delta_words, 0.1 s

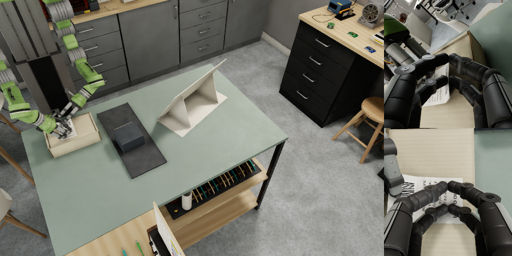R -616 1115 962, 46 85 26, 50 -1 -87, 0, tips 19 -7 146, 18 6 146, -18 6 145, -18 -7 145. L -652 1100 1043, -60 38 -71, -35 67 65, 0, tips 18 7 146, 18 -6 146, -18 -6 146, -18 7 146. Base. Camera 2075, 1 75 67, 100 -1 0

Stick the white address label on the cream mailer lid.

R left 1 down 7 tipaway 0t500503499i500496498m500497499r500503499 L right 0 tipaway 0 open 1t500498499i500503499m500503498r500497498 B500500500
